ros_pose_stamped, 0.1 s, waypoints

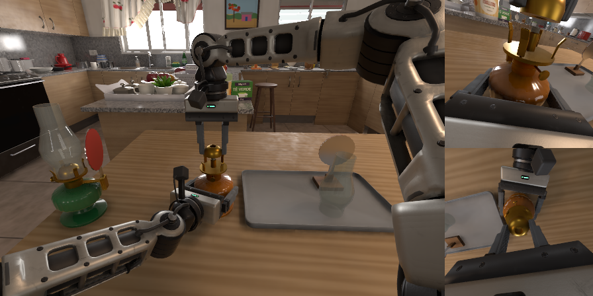R 475 -313 969, 0 0 -100, 64 77 0, 41. L 479 -320 855, 47 -87 -17, -88 -47 -1, 99. Base. Head -38 25. Camera 113 -57 1177, 71 -56 -42, -62 -79 0
right_pose: {position: {x: 0.4753, y: -0.3132, z: 0.9687}, orientation: {x: -0.342, y: -0.940, z: 0.000, w: 0.001}}
right_gripper: {position: 0.0415}
left_pose: {position: {x: 0.4791, y: -0.3204, z: 0.8549}, orientation: {x: 0.655, y: -0.394, z: 0.554, w: 0.330}}
left_gripper: {position: 0.0990}
base: {forward: 0.0000, left: 0.0000, turn_left: 0.000}
head: {pan: -0.665, tilt: 0.437}

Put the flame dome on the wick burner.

right_pose: {position: {x: 0.4742, y: -0.3131, z: 0.9587}, orientation: {x: -0.342, y: -0.940, z: 0.000, w: 0.001}}
right_gripper: {position: 0.0336}
left_pose: {position: {x: 0.4784, y: -0.3195, z: 0.8546}, orientation: {x: 0.656, y: -0.394, z: 0.554, w: 0.329}}
left_gripper: {position: 0.0900}
base: {forward: 0.0000, left: 0.0000, turn_left: 0.001}
head: {pan: -0.659, tilt: 0.438}
